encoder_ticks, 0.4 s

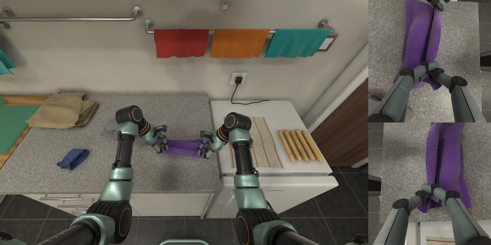R joints 16 -8 89 22 -103 7, 499 -78 210, -1 48 -88, 100 0 0, 0, tips 0 -4 144, 12 -8 142, -12 8 146. L joints 19 -7 88 21 -105 8, 516 85 226, 0 -45 -89, -100 1 0, 0, tips 0 4 144, 12 9 141, -12 -7 147. Torso joints 871. Base. Head 0 50. Camera 131 0 868, 64 0 -77, 0 -100 0
2227,1960,3066,2296,871,2132,0,0,-4,144,12,-8,142,-12,8,146,2268,1964,3048,2285,851,2138,0,0,4,144,12,9,141,-12,-7,147,871,0,0,2048,2047,2620

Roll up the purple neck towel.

2242,1962,3045,2299,872,2135,0,0,23,126,12,-20,134,-12,-16,134,2283,1967,3025,2287,855,2139,0,0,-23,126,12,21,133,-12,19,133,871,0,0,2048,2047,2619
